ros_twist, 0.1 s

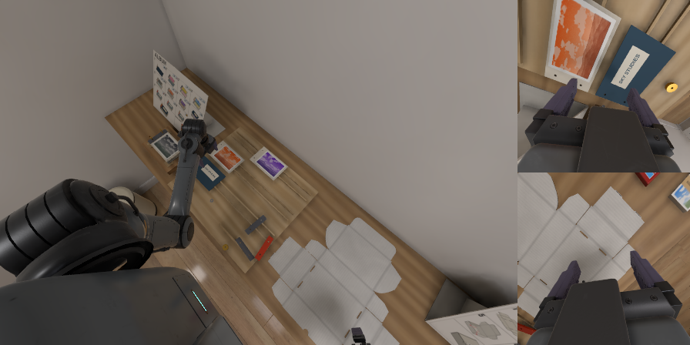R 251 -356 131, 27 -20 -94, -56 -83 2, 94. L 325 523 79, 0 1 -100, -96 -29 0, 94. Base. Head 47 66. Camera 201 43 867, 28 30 -91, 73 -68 0

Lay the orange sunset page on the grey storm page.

right_twist: {linear: {x: 0.000, y: 0.000, z: 0.000}, angular: {x: 0.00, y: 0.00, z: 0.00}}
right_gripper: {position: 0.094}
left_twist: {linear: {x: 0.178, y: -0.086, z: -0.041}, angular: {x: -0.01, y: 0.00, z: -0.64}}
left_gripper: {position: 0.094}
cmd_vel: {linear: {x: 0.000, y: 0.000}, angular: {z: 0.00}}
head: {pan: 0.00, tilt: 0.00}
